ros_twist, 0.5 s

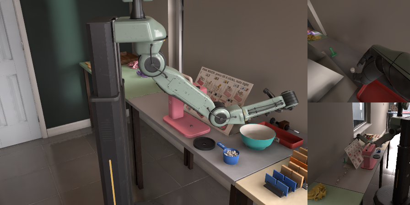R 653 242 871, -55 36 -75, 56 83 -1, 14, tips 20 33 149, 21 79 150, 8 52 90, -14 49 80. Base. Camera 114 -1178 1549, -2 92 -39, 100 1 -3

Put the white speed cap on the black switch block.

twist: {linear: {x: -0.024, y: 0.074, z: -0.043}, angular: {x: 0.00, y: -0.01, z: 0.13}}
gripper: {position: 0.014}
thumb: {thumb_x: 0.000, thumb_y: 0.000, thumb_z: 0.000}
index: {index_x: 0.000, index_y: 0.000, index_z: 0.000}
middle: {middle_x: 0.000, middle_y: 0.000, middle_z: 0.000}
ring: {ring_x: 0.000, ring_y: 0.000, ring_z: 0.000}
cmd_vel: {linear: {x: 0.000, y: 0.000}, angular: {z: 0.000}}
